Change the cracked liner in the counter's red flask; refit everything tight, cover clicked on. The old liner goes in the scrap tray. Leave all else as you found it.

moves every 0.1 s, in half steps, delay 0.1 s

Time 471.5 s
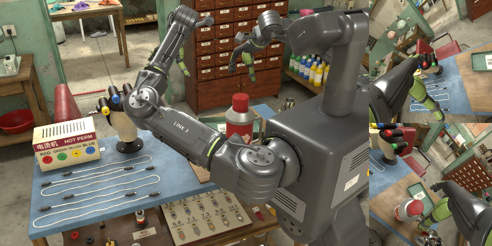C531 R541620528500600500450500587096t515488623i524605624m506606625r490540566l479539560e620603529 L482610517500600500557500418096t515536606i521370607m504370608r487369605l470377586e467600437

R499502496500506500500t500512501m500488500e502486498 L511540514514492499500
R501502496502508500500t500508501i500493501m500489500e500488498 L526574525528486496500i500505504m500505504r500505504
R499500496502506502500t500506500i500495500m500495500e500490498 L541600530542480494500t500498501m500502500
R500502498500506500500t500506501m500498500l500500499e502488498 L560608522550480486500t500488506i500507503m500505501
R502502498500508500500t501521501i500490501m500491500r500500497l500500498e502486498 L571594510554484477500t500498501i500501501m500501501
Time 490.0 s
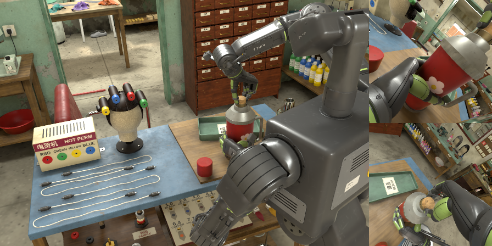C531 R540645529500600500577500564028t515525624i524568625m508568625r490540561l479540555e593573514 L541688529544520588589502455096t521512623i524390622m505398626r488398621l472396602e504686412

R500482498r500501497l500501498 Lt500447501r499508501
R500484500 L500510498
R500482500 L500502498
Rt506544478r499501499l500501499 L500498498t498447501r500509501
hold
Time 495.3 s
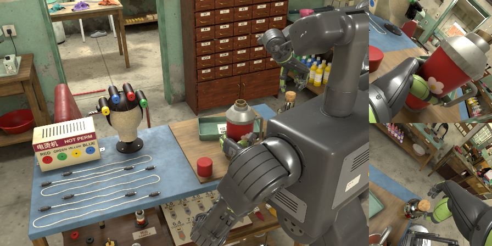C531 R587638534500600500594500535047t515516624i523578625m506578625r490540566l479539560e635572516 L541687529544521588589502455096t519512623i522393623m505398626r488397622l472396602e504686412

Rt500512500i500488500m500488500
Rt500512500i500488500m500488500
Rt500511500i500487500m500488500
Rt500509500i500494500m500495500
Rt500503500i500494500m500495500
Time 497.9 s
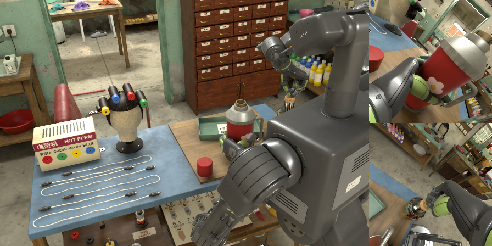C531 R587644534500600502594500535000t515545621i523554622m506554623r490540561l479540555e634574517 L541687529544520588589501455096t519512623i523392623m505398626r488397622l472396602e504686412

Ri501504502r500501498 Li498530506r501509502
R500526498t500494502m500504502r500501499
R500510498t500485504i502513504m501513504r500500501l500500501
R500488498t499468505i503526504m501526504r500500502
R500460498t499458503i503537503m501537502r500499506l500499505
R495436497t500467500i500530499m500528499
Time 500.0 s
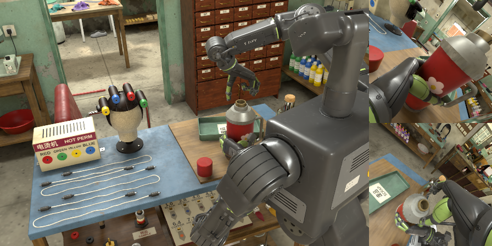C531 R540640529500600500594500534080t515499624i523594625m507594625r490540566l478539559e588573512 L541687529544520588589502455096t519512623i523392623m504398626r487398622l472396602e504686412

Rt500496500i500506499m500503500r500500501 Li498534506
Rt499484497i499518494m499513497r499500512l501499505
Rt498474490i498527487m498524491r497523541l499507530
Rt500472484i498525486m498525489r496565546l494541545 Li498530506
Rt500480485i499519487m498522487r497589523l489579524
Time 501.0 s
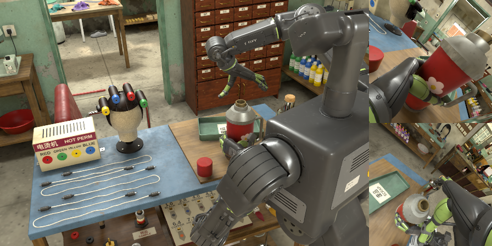C531 R540640529500600500594500534096t513464607i522630607m504630609r487630605l470620589e588573512 L541687529544520588589502455096t519512623i522393623m504398626r487398622l472396602e504686412

R502512498500546500500t502511508i499497502m500498501r500495504l501501499
R502516498500564500500t501500500i500497502m500497502r500498502l500499501
R502518498500574500500t500499499i500496503m500497503r500498502 Li498534506r502509502
R502522498500576500500t500499499i500496503m500496504
R502522500500576500500i500496503m500496503e494526511
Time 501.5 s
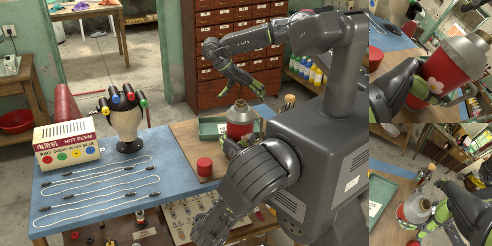C531 R540644529500600500598500482096t515471613i521620615m504621616r488621613l471616593e585579514 L541687529544520588589502455096t519512623i522392623m504398626r488398622l472396602e504686412

R502520500500578500500t500502501m500498501 Li498530506m499517500r501508501
R502518498500578500500t500501501
R502520498500578500500t500501501
R502520500502576500500t500504502i500497501m500498500 Li498534506
R502520500502576500500t500518508i500489505m500494502
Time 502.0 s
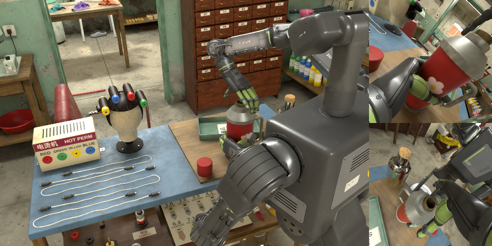C531 R540650529500600500561500421096t515474615i521618617m504618618r488619614l471616594e587585518 L541687529544520588589502455096t519512623i522390623m505398626r488397622l472396602e504686412

R502520498500576500500t500504502i500499501m500499501e554520526
R502522498500578500500t500497499i500504499m500502500e567528529 Li498530506r501509502
R502520498500578500500e570522524
R502520498500578500500e575518519
R502518498500578502500e577514515 Li498534506r501508501
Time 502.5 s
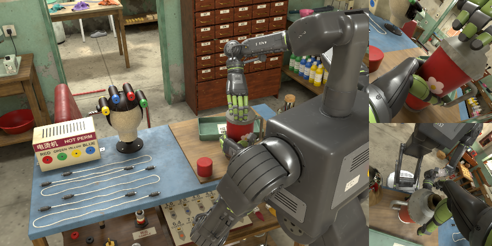C531 R541657529501600500492500400096t515477617i521617618m504618618r488619614l471616594e602590525 L541687529544520588589502455096t519512623i522390623m505398626r488397622l472396602e504686412

R502520498502578502500
R502520498502576500500
R500516498500564500500e557506500 Li498530506r501509502
R500510498500548500500e543506499
R499506496500526500500e522502499
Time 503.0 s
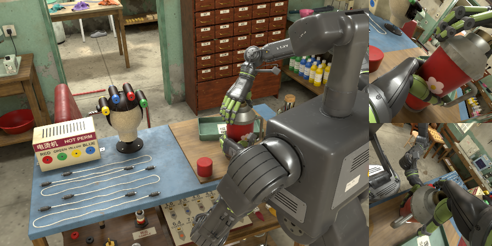C531 R541662529500600500432500426096t515476616i521618617m504618618r488619614l471616594e621592527 L541687529544520588589502455096t519512623i523391623m505397626r488397622l472396602e504686412

R499500496500508502500 Li498533506r501508501
hold
R500498498
Rt500502501i500493504m500495503r500495504l500495504
Rt500505503
Ri500493504m500495503r500494504l500495504
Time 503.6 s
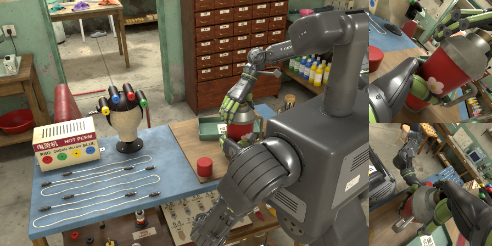C531 R541663529500600500427500432096t515476616i521617618m504617619r488618615l471615595e624592527 L541687529544520588589502455096t519512623i522393623m505398626r488397622l472396602e504686412

Ri500494503m500495503r500493504l500495504
Ri500494503m500496503r500493503l500495503
Rt500501501i500499500m500495503r500493502l501495503
Rt500504502m500495502r500494501l501495503
Rt500505503m500494501l500498502
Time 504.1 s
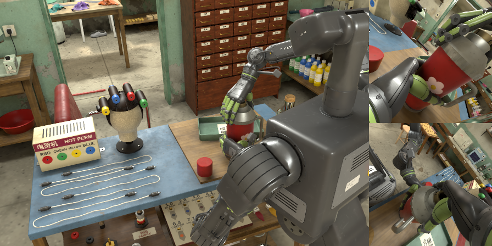C531 R541662529500600500427500432096t515481620i521610622m504609624r488607621l472606601e624592527 L541687529544520588589502455096t519512623i522393623m505398626r488397622l472396602e504686412

Rt500506503m500499500r500494500
Rt501510503i500495502m500497501r500499500l500499501
Rt501530505i500485504m500491501r500499501
Rt502548502i500476505m500485501r500501501
R499500496500498500500t502551500i499473505m500482501r500493502
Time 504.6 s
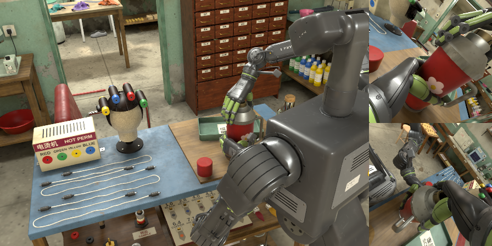C531 R541662529500600500427500431096t515485622i521609622m504608625r487604621l472603603e624592527 L541687529544520588589502455096t519512623i522393623m505398626r488397622l472396602e504686412

R499500496500484500500t502549500i499473505r500491502 Lt501448501i498530506r501509502
R497500495498464500500t502547500i499471506m500480502r501490502
R499500494498440500500t498546500
R500500492498420500500t492547499m503481501r502493501
R500500492498404500500t489547499
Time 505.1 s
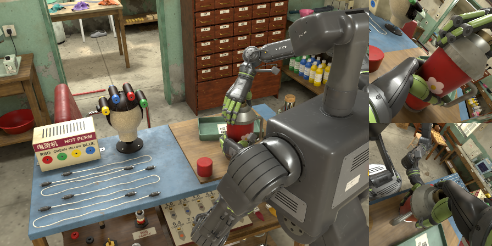C531 R541662530500600501445501417096t523489623i519610621m501608625r486603622l472603603e618594528 L541687529543520588590502456096t519512623i523390623m505398626r488397622l472396602e504686411

R500500492498394500500t488547499r503493501
R500500492498392498500
R500500492496392499500e408506480
R500500492496392499500
R500500492498392498500
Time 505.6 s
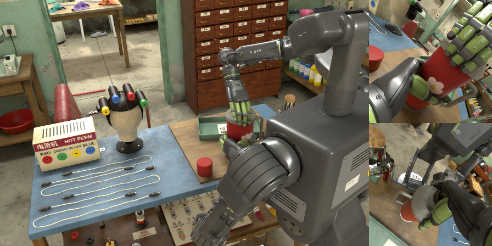C531 R541662530500600501533501406096t513488622i521610622m504609624r487605622l472603603e596598526 L541687529543520588590502456096t519512623i523390623m505398626r488398622l472396602e504686411

R502500491498396498500
R505500493497394496500t498546500i499470505
R505500493497394496500e474470481
R505500495497394496500e486458480
R505500495497394496500
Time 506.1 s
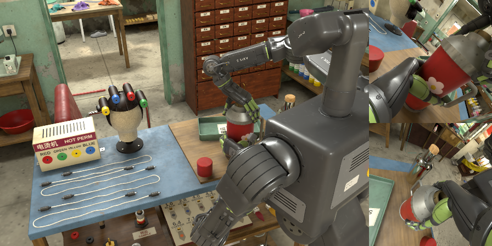C531 R540662529499600501597502475096t513488622i522610622m504609624r488605622l472603603e585593521 L542687529544520588589501455096t519512623i523390623m505398626r488398622l472396602e504686411

R505500497499394496500
R506500499499394496500 Li498534506r501508501
R506500499499396496500t499546500i498470505m501479502e533470501
R506500501501396496500e549478508
R506500501502396498500
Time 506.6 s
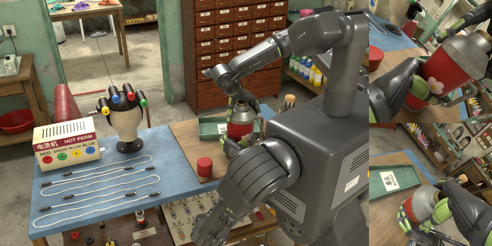C531 R540662528499600499575502566096t514488622i522610622m504609624r488605622l472603603e591584520 L542687529544520588589501455096t519512623i522393623m505398626r488398622l472396602e504686412

R504500501502396498500 Li498530505
R505502503502396498500
R503502504502396500500
R502502502502396500500
R502502502502396500500e599514504
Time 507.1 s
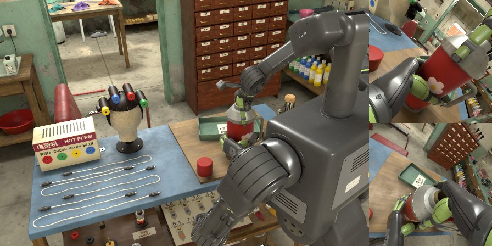C531 R541661528500600499488501599096t514488622i522610622m504609625r488605622l472603603e612583523 L542687529543520588589501455096t519512623i522393623m505397626r488397622l472396602e504686412

R500502502500398502500t499545500i498470505
R500502500500414502500
R498502500502438502500e549532502
R498502500502464502500
hold
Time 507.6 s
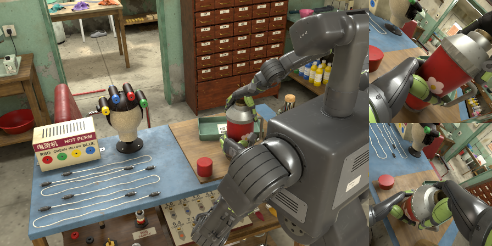C531 R541661529501600500419501559096t515488623i521610622m504609625r488605622l472603603e632588524 L542687529543521588590502455096t519512623i522393623m505397626r488397622l472396602e504686412

hold
hold
Rt498522503i499485504m501489501r501495501
Rt501500500i500500501m500500501r500499500
Rt500498500i500502499m500502499r500502500l500502499
R498500498500504502500t500497499i500503498m500504498r500504499l500504497
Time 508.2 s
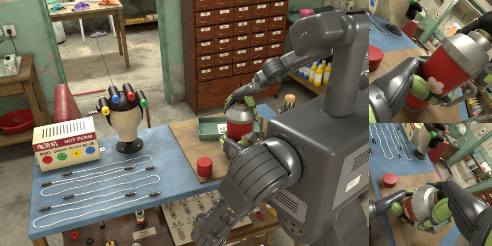C531 R541661529501600500416500555096t516486622i522612621m504610625r488605621l472603603e634589524 L542687529543521588589501455096t519512623i522393623m505397626r488397622l472396602e504686412

R500494498500518500500t499493497i500509492m500509493r500507496l500510493
R500486498500534500500t501488493i500512490r500510494l500509493
R499474496502556500500t499491494i500506496m500504497r500509495
R499468496502574500500t500497497i500498502r500506497l500504497
R499466496502576500500t499502500i500494505l499504497
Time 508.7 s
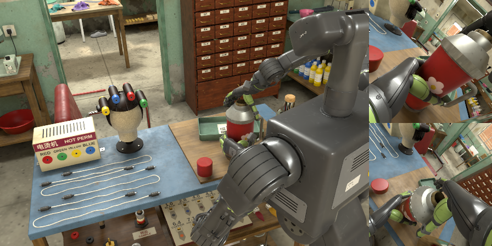C531 R541658529500600500438500578096t515474616i522622613m504618618r487616616l473611598e630587524 L542687529544521588589502455096t519512623i522393623m505397626r488397622l472396602e504686412

R499468496502572500500t500502501 Li499529505r501509502
R500470498500568500500e438466488
R500472498500566498500
R500474498502562498500
R499476496502552500500
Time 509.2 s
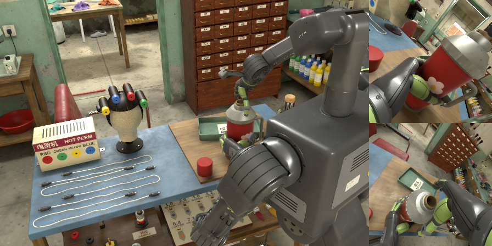C531 R541651529500600500500500600096t515476617i522617618m504618619r487618615l472614595e614579522 L542687529544521588589501455096t519512623i523393623m505397626r488397622l472396602e504686412

R499484496500530500500
hold
R502500498500502500500
hold
R500498498
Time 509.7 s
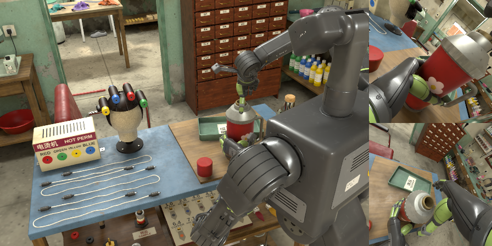C531 R541648528500600500519500598096t515476617i522616618m504618619r487618615l472614595e608577520 L542687529544521588589501455096t519512623i523393623m505397626r488397622l472396602e504686412

hold
Rt500502501i500499501m500499500r500498500
R500498498t500505503i501495504m501496502r499481503l501492505
Rt501508505i502492505m501493504r500442493l503462512
Rt502509505i502491505m502491505r502428464l506432494
Rt500507503i501493503m501492504r503447450l506436464
Rt499505502m501495503r502480460l505464455
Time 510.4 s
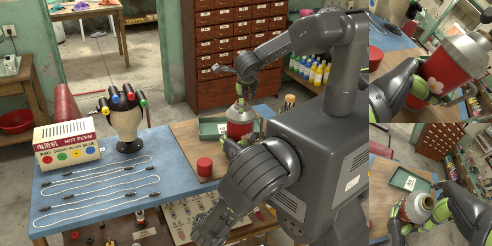C531 R541648529500600500519500598096t516483621i523609622m505611623r488560607l474574606e608577521 L542687529544521588589501455096t519512623i523393623m505397626r488397622l472396602e504686412

Rt499502501l502492472
Li498528505m498518500
Rr500500498l501500498
R500498498500504500500t500507502i500490502m500493500l500501497
R500498498500518498500t500512502i500483502m500488500
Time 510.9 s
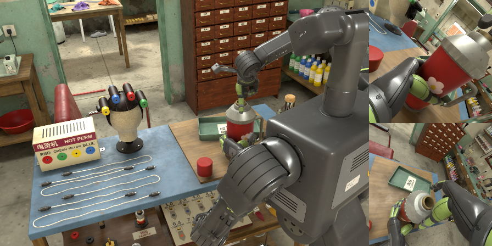C531 R541648529500600500519500598096t515488623i523606624m506606625r490540567l479538563e608577521 L542687529544521588589501455096t519512623i523393623m505397626r488397622l472396602e504686412

R500498498500538498500t500511501i500485501m500489500
R498498498502560500500t500511500i500489500m500488500
R498498498502578500500t500509500i500497500m500490500e440504488
R499500496500590500500t500503500i500497500m500495500e437502482
R499500496500598500500t500503500m500496500e438500478
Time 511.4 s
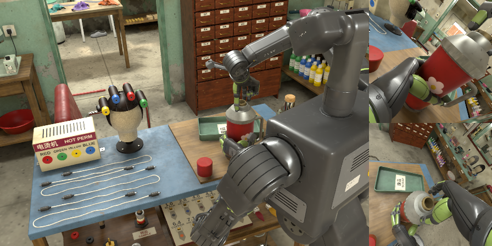C531 R541648529500600500558500581069t515504625i523587626m506589625r490540566l478539560e598578519 L542687529544521588589501455096t519512623i522393623m505397626r488397622l472396602e504686412

R500498498502600500500t500502500
R498496498502602500500
R500500498500602500500t500499500e470528502
R500500500500600500500t500509500i500495500m500494499r500500498l500500498
R500500500502600500500t500502500i501500500m500500499r501500500l500500499
